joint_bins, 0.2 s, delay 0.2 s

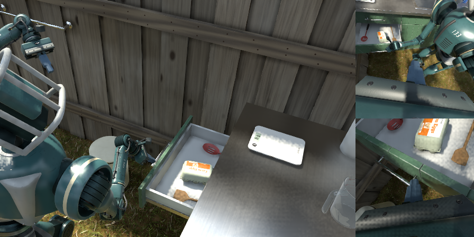R joints 20 -6 -22 88 -35 -92 -118, 532 -168 87, 45 -46 -77, -71 -70 0, 0. L joints 129 57 -103 84 -21 99 -68, 392 217 550, -27 -71 -64, -94 35 1, 0. Torso joints 300. Camera -350 -649 1169, 72 30 -63, 42 -91 5

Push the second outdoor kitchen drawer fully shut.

123 141 134 135 129 134 128 1 128 128 128 128 128 128 128 1 128
